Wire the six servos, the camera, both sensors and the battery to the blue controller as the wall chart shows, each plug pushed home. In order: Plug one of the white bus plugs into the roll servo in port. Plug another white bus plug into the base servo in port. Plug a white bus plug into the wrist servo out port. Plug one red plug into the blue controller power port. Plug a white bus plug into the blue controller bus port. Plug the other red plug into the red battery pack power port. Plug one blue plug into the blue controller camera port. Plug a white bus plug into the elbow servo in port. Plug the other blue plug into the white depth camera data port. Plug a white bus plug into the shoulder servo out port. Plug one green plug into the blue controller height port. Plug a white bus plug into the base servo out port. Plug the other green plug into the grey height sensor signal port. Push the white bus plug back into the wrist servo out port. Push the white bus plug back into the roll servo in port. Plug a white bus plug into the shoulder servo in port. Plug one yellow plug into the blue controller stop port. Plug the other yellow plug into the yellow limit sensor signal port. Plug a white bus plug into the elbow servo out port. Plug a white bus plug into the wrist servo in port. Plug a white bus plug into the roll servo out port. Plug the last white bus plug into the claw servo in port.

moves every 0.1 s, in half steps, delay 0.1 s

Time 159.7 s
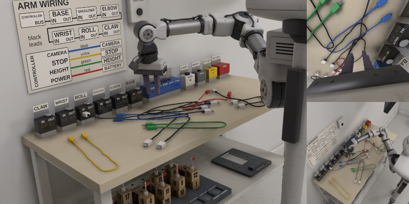C517 R496591573508598517411499545026e580535585

R590506540500558498500
R590506540500554498500e580490489
R590508540500550500500e579492485
R589508538500548500500e578498483
R585514537500542498500e573500480
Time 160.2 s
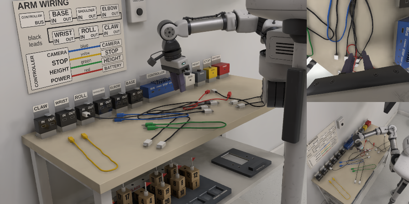C517 R521593584516598511446500584026e602533583

R576522535500534498500
R558528527501524498500
R532532515502514500500
R514526505500506500500
R504512501
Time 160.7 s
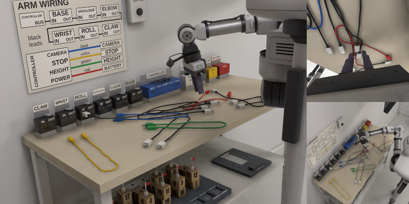C517 R538599592519598506472500596026e617535579

R500502500
hold
hold
hold
R480500501499500502491
R459502502499500506500
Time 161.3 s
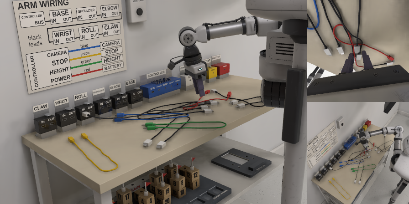C517 R539601593519598505473500596026e617536579

R447504502498502509500
R445502501497504511500
R445504501497504513500
R447508502497502513500e472510513
R459524502498502511500
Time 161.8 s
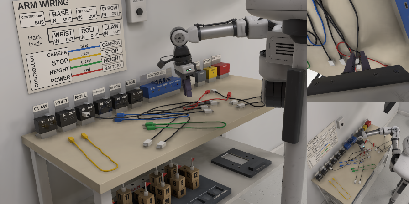C517 R525602593511599503475500597017e609540584

R475538500500502508500
R490538500
R496528501
R500516500
hold
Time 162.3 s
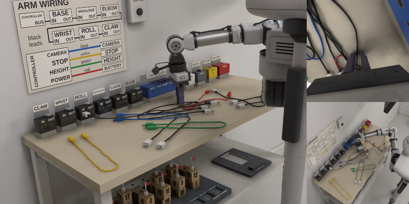C517 R519610593505600502476500597017e606544586

hold
hold
R500500500500500500483
hold
hold
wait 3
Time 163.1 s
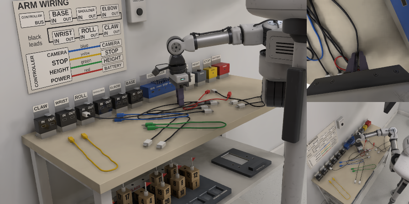C517 R519610593505600502476500597004e607545586

hold
hold
R500488500
R502464500
R504446499
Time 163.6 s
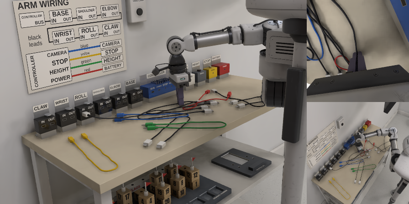C517 R519609593505600502476500597003e607544586

R506438501498498500500e505470486
R509434502498494500500
R509432502500486500500
R510444514500478498500
R510462535500472498500
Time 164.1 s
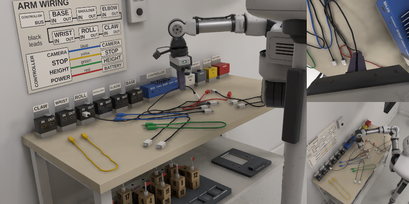C517 R521592593504600502471500596003e609537583

R505490544500470500500
R490518535500470500500
R475538514500468500500e479520513
R467544491500468500500
R463544476502472500500
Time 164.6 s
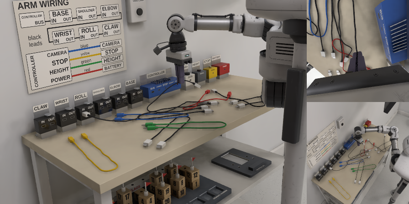C517 R520592601504600502445501584003e606541585

R462546472502476500500
R462546470500480502500
R462546470499488502500
R465544474
R470536476500498500500
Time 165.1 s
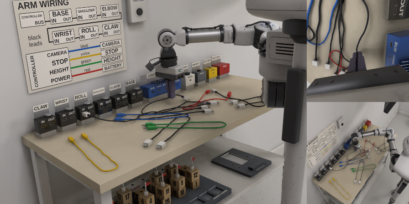C517 R509604594504600503429500570003e598547589

R480524484e480502503
Re492496500
hold
R500500500
hold
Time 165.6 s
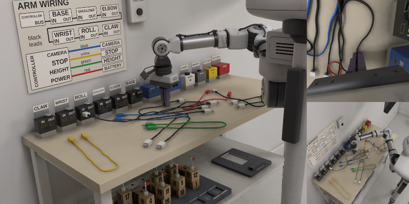C517 R505610590504600504428500570003e593549589

R500500500500500500523
hold
hold
hold
hold
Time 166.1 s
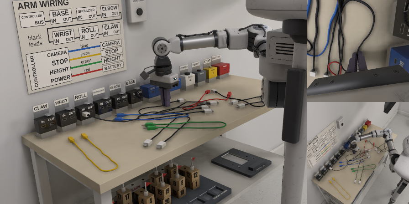C517 R505610590503600503428500570013e594549589

hold
hold
hold
R500498500
R500484500
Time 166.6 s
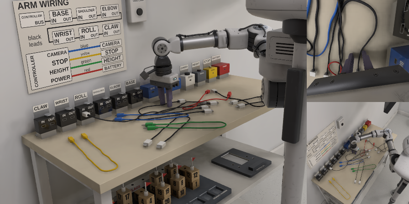C517 R505610590503600503428500570026e594549589

R502468500
R505458503501502498500
R511456512505504495500
R531460527508506492500
R552470543512508489500e523466486
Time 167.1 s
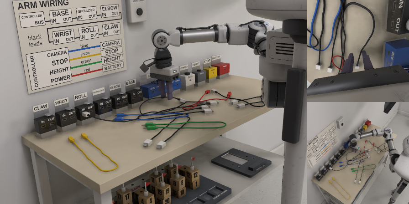C517 R506601591505600505429500571026e594545588

R559486549512508489500
R552502543508506490500
R536516530504502493500
R521522518
R508514506
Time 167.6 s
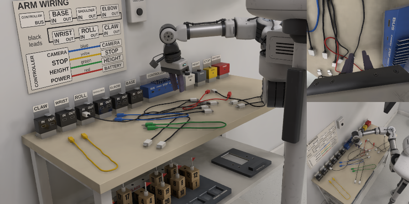C517 R519599603514598513433500575026e601541586

hold
hold
hold
hold
R514490499500522500500
R529480499500546500500e516476488
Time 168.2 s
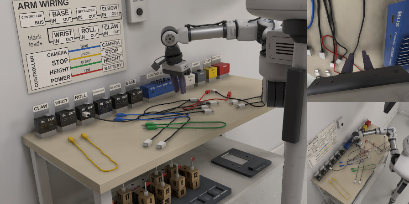C517 R520601603515598513435500576026e601542586

R541486500500558500500
R547498499500562500500
R543512498500548500500
R533518498500526500500
R516514500500510498500
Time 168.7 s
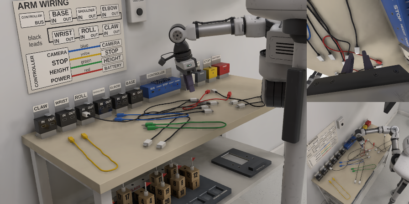C517 R531600603519598505477500597026e608538583

hold
R500500500500500500500
hold
hold
hold
R500522498500502500506
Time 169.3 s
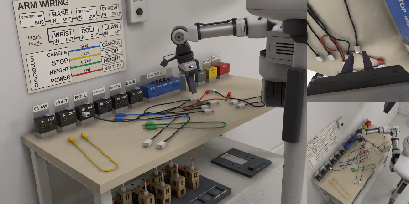C517 R532601603519598504480500598026e610539583

R500544498
R500546500
R500534500e499510504
R500518500
hold
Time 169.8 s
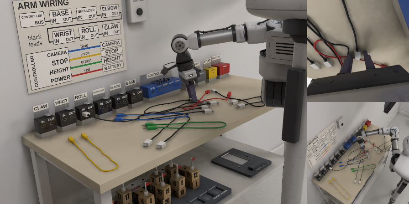C517 R532610603519598504481500598032e610543585

R500506500
hold
hold
hold
R500506500500500500468
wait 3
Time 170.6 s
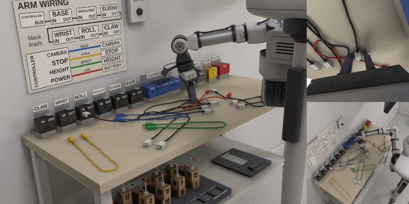C517 R532610603519598503481501598026e610543585

hold
hold
R500488500500498500500
R500464500500494500500
R495440497500480500500
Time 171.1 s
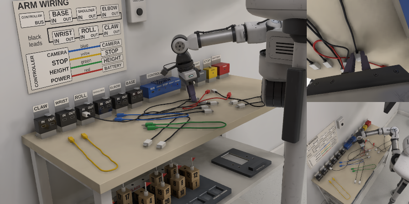C517 R532608603519598504479500598017e610542585

R488426493500458500500
R474434488500442500500e488474493
R458454479500436498500e475484500
R447476476500432498500e467498508
R444492474500432500500e467506510
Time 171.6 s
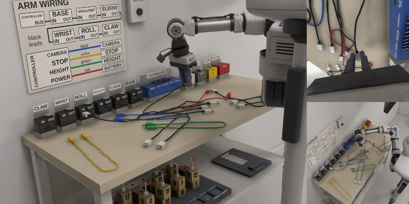C517 R525593599516598512437500578017e607537583

R446498474500434500500e472510511
R446500474500434500500e472514511
R447500476499434502500e474516510
R449500477499434502500e476516510
R449500477500434500500e473514509
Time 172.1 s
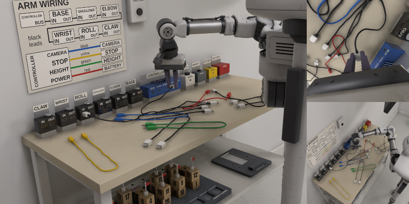C517 R511592592505598519403500525017e599539586

R446502474500432500500e469518509
R444500474500432500500e469518509
R444500472500434500500e465516508
R437504470500434502500e461518507
R431506469500434502500e450520506
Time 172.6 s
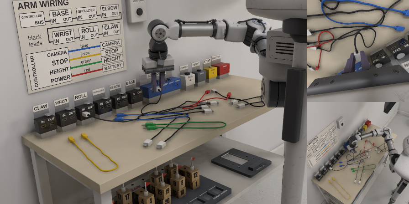C517 R496592585493598519407500462017e590544588

R437520476500444500500e452524505
R451540491500464500500
R466542506500482500500
R477524516
R485508514
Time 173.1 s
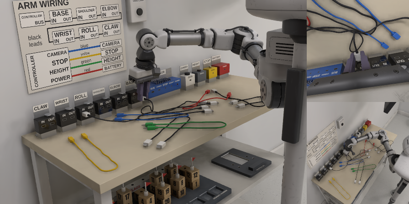C517 R482600582487598514427500431017e579551590

R494502508
hold
hold
hold
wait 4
R497500503492500494500
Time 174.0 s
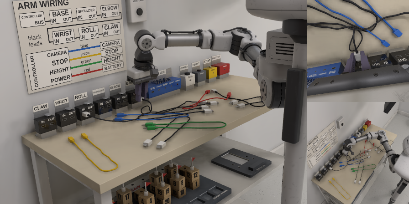C517 R481600583486598515427500432017e578552590

R491500506487500487500
R488500511489500490500
R487500513
R486500518
R484500518
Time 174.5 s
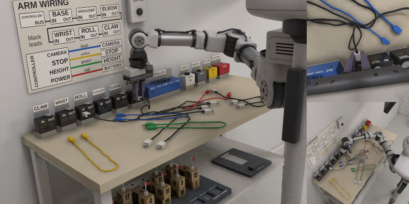C517 R478600586493599508427500432017e572553589

R487498515e487494497
R487498513
R492500508
R497500503
R499500502
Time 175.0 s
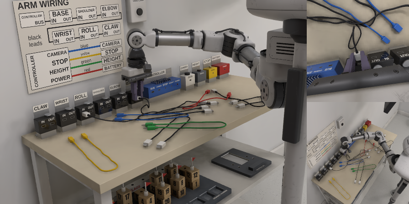C517 R477600587494600507427500432017e570552589

hold
hold
R495498505
R492498508502500501500
R488498511
R489500513
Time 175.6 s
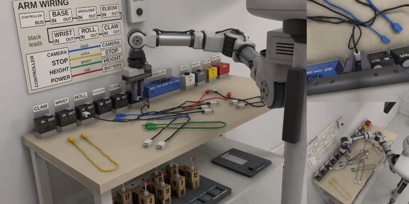C517 R477600587494600507427500432017e571553589

R492500510
R495500505
hold
hold
R501498498
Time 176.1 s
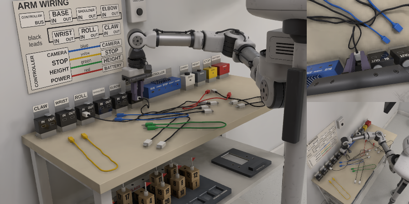C517 R477600587494600507427500432017e571553589

R508500492
R513498487
R515502484
R513516485e513498501
R513528485
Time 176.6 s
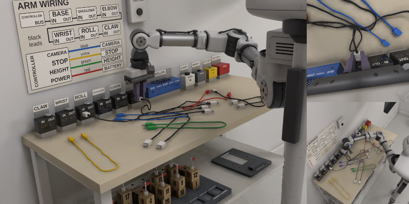C517 R480601584493599508427500432017e573553590

R518528481
R521524476
R526512471
R527504469
R529500468
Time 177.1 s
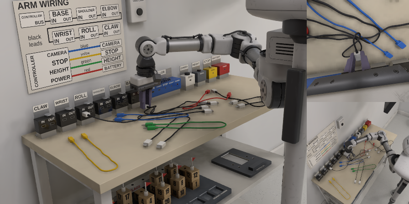C517 R486606578492599509427500432017e578554590

R527496469e518492500
R516474482e509478496
R503452497
R489450513
R477462524
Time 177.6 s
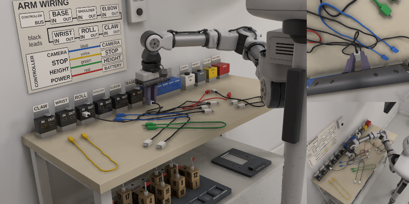C517 R490599573492599509427500432017e582551590

R467486535
R464510539502500500500
R471522532
R482520521e488508501
R492512510e498502500
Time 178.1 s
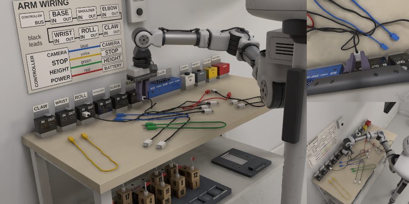C517 R482599582493599509427501432017e575551590

Re500498500
hold
hold
hold
R496500507
R489500513
